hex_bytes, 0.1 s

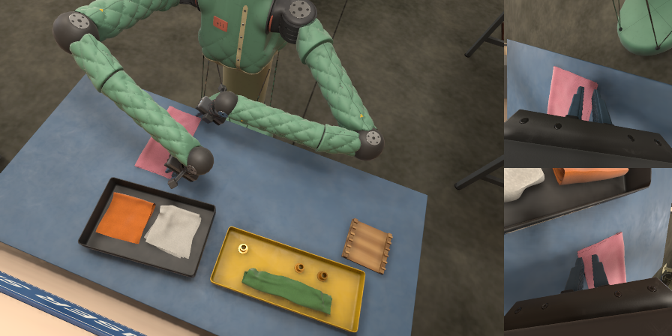R -193 1045 494, -54 82 19, -78 -57 27, 16. L -105 1045 745, -49 81 32, 78 57 -27, 16. Base. Camera 1089, 8 89 45, 100 -9 0

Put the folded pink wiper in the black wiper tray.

8097E176980F7FD80FDAE81182F7667FC7FC811DAD800800800
